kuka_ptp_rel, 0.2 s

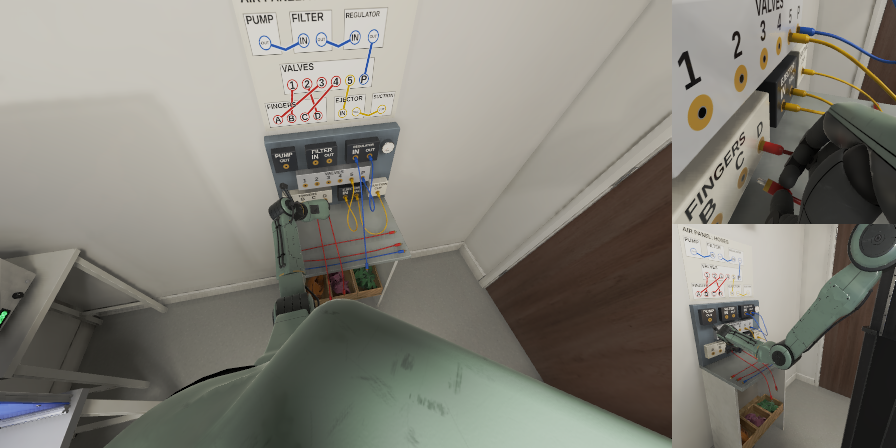R joints 52 30 69 -40 -73 106, 416 -642 866, 32 -44 -84, -81 -59 0, 0, tips 24 42 129, 25 66 132, 8 55 76, -13 52 67. Torso joints 652. Base. Head -65 52. Camera 61 -68 1625, 26 -56 -79, -91 -42 0

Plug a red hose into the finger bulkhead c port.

PTP_REL {A1 0.32, A2 0.85, A3 -1.73, A4 0.47, A5 1.92, A6 -0.79}
